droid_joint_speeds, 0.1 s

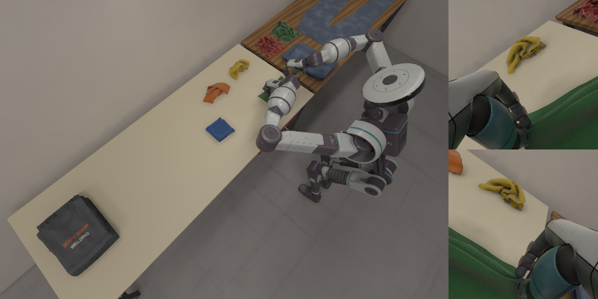R joints 128 52 -92 122 53 -77 75, 726 -145 883, 3 0 -100, 100 0 3, 1, tips 22 48 152, 30 70 154, 6 70 153. L joints 132 45 -97 121 54 -78 82, 723 82 880, 3 0 -100, -100 0 -3, 0, tips 21 -50 151, 29 -71 154, 6 -69 153. Torso joints 292. Base. Camera 270 1105 2178, 27 -33 -90, -74 -68 2

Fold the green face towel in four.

[0.06, 0.06, 0.08, 0.19, 0.09, -0.14, 0.05, 1.00, 0.000, 0.000, 0.000, 0.000, 0.000, 0.000, 0.000, 0.000, 0.000, 0.07, 0.05, 0.08, 0.19, 0.10, -0.14, 0.05, 1.00, 0.000, 0.000, 0.000, 0.000, 0.000, 0.000, 0.000, 0.000, 0.000, 0.001, 0.000, 0.000, 0.00]
